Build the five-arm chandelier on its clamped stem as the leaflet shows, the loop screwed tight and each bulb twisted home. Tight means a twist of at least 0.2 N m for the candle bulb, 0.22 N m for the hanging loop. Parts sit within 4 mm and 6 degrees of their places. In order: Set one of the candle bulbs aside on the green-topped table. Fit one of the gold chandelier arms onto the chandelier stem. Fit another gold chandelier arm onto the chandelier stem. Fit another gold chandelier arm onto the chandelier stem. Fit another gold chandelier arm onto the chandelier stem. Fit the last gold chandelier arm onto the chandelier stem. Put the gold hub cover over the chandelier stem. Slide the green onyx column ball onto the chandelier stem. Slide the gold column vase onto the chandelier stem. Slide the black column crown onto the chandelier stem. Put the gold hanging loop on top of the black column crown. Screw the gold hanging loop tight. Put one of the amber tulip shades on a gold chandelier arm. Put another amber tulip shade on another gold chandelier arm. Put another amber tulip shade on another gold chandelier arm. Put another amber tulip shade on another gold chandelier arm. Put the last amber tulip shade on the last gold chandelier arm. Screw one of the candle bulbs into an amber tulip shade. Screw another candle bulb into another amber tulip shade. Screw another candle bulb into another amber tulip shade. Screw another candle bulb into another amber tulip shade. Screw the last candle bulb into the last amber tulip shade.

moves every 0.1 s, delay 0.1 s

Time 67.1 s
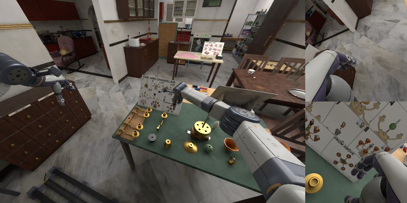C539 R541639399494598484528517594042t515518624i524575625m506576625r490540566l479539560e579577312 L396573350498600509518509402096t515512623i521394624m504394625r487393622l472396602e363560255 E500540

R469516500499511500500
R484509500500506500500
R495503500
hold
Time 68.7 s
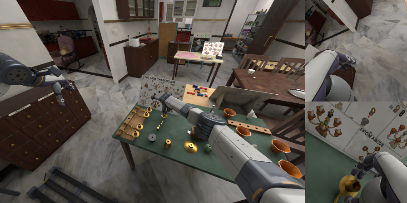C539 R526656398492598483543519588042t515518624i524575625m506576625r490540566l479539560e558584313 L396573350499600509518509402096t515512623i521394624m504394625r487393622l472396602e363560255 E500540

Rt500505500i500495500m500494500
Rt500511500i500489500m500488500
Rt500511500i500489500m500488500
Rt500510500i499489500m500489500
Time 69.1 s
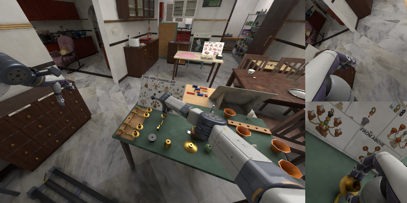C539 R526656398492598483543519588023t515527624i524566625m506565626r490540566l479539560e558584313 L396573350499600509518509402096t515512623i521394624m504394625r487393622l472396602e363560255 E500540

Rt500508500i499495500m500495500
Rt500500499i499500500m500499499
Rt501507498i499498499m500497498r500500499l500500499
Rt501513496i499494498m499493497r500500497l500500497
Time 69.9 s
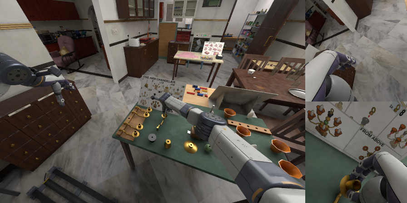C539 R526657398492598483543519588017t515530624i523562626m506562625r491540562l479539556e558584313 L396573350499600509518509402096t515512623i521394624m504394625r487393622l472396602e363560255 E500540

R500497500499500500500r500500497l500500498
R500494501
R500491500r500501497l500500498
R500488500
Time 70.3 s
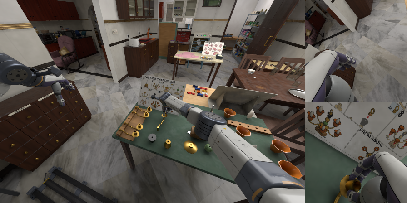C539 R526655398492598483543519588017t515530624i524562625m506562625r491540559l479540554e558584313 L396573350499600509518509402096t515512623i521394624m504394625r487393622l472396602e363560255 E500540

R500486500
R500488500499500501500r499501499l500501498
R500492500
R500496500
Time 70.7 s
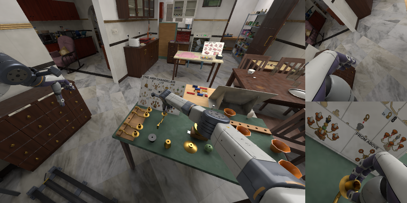C539 R526650398491598482543520588016t515530624i524561625m506562625r490541557l478541552e561582314 L396573350499600509518509402096t515512623i521394624m504394625r487393622l472396602e363560255 E500540

Ri499493498r500501499l500501499
hold
hold
hold
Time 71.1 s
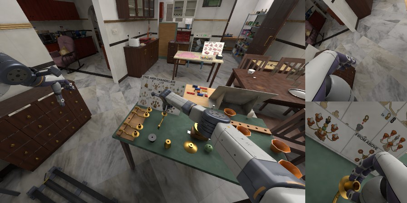C539 R526649398491598482543520588016t515530624i524560625m506562625r490542556l478542551e561581314 L396573350499600509518509402096t515512623i521394624m504394625r487393622l472396602e363560255 E500540

R500495500 L511505501500502498500
R503489500 L525510503500504497500
R518482501e523489500 L541517505500507495500
R535478501500499500500 L551521506500509493500
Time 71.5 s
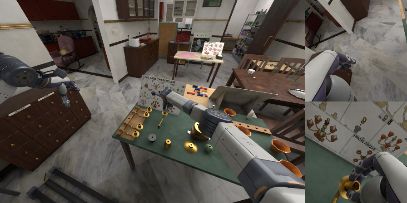C539 R527647398491598482543520588016t516530624i524560625m506562625r490542556l478542551e563581314 L403576351502600509514509401096t515512623i521394624m504394625r487393622l472396602e364561256 E500540

R551475501500498500500 L558523507500510492500
R558474501500497500500 L559523507499510492500
R561474502501497500500 L558523507500510492500
R561474502 L557524506500510492500
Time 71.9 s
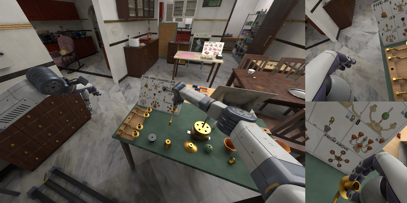C539 R552635399492598483540519590016t516530624i524560625m506562625r490542556l478542551e584575311 L430587354516598507499507400096t515512623i521394624m504394625r487393622l472396602e369570268 E500540

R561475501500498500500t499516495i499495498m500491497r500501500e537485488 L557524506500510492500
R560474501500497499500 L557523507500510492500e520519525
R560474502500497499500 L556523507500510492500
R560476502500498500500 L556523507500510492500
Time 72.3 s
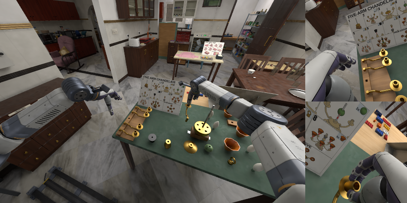C539 R578624400494598483537518591016t514530624i524560624m506562626r490543556l478542551e598569306 L455597357528596504485508401096t515512623i521394624m504394625r487393622l472396602e378579279 E500540

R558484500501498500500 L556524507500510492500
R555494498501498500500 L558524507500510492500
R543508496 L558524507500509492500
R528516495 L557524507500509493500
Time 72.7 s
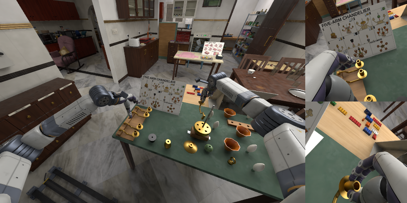C539 R600621399494598484534517592016t514530624i524560624m506562626r490543556l478542551e605568302 L480607360539592498472510405096t515512623i521394624m504394625r487393622l472396602e391589288 E500540

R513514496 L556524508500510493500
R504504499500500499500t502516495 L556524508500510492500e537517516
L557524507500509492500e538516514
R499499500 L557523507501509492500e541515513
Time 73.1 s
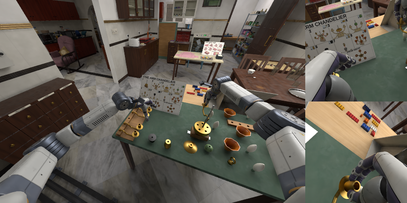C539 R603625398494599484534517592016t514530624i524560624m506562626r490543556l478542551e606570301 L505617363548587491459513410096t515512623i521394624m504394625r487393622l472396602e407597295 E500540

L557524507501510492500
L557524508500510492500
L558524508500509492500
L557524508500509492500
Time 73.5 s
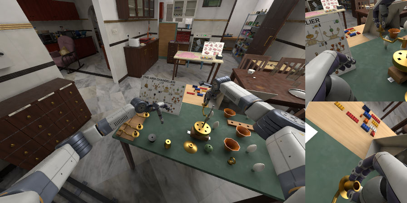C539 R603625398495599484534517592016t515530624i524560624m506562626r490543556l478542551e606570301 L529627366555582484448518417096t515512623i521394624m504394625r487393622l472396602e427602300 E500540

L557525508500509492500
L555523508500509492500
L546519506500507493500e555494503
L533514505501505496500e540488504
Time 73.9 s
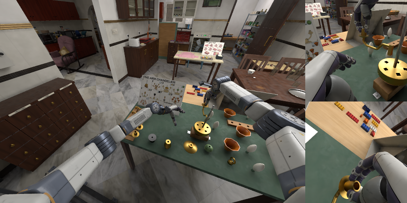C539 R603625398495599484534517592016t515530624i524560624m506562626r490543556l478542551e606570301 L550635368561575475440524423096t515512623i521394624m504394625r487393622l472396602e447603302 E500540

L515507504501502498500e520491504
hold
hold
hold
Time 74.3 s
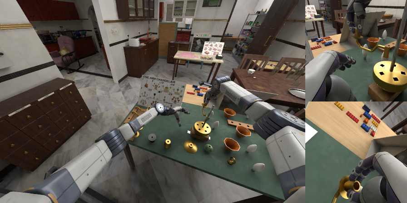C539 R603625398495599484534517592016t515530624i524560624m506562626r490543556l478542551e607570301 L557638369562574474439526425096t515512623i521394624m504394625r487393622l472396602e458600303 E500540

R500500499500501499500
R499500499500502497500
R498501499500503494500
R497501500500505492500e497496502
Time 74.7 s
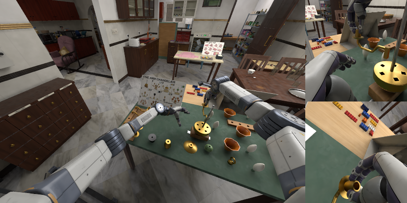C539 R603625398497599484537516592016t515530624i524560624m506562626r490543556l478542551e606570301 L556638369562574474439526425096t515512623i521394624m504394625r487393622l472396602e457600303 E500540

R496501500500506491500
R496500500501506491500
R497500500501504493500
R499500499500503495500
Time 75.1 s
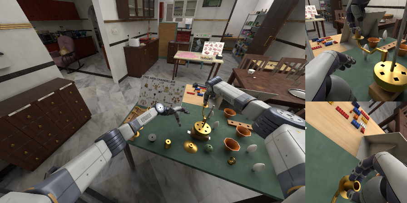C539 R602625398509598485546510588016t515530624i524560624m506562626r490543556l478542551e605569302 L556638369562574474439526425096t515512623i521394624m504394625r487393622l472396602e458600303 E500540

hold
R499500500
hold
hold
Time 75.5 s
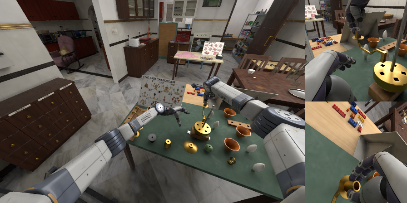C539 R602625398511598485548508588016t515530624i524560624m506562626r490543556l478542551e604569303 L556638369562574474439526425096t515512623i521394624m504394625r487393622l472396602e458600303 E500540

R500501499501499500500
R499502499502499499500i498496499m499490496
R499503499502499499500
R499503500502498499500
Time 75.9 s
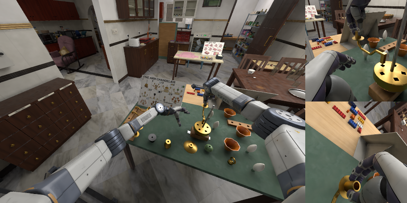C539 R602626398512598487547506588016t515530624i523561625m505562626r490543556l478542551e605569302 L556638369562574474439526425096t515512623i521394624m504394625r487393622l472396602e457600303 E500540

R499504500
R500505499
R500505499
R500503499
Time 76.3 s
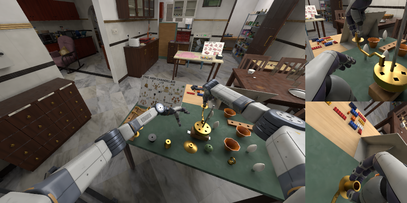C539 R602628398513598488545505589016t515531624i523561625m505562626r490543556l478542551e606570301 L556638369562574474439526425096t515512623i521394624m504394625r487393622l472396602e458600303 E500540

R500502499
R502501499
R501501499
R500501499
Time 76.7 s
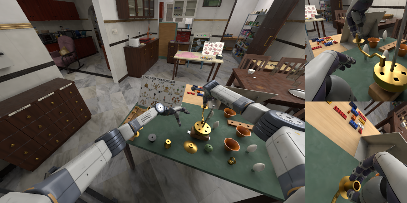C539 R602629398513598488545505589016t515531624i523561625m505562626r490543556l478542551e606571301 L556638369562574474439526425096t515512623i521394624m504394625r487393622l472396602e458600303 E500540

R499502499
R500501500
hold
R500500500
hold
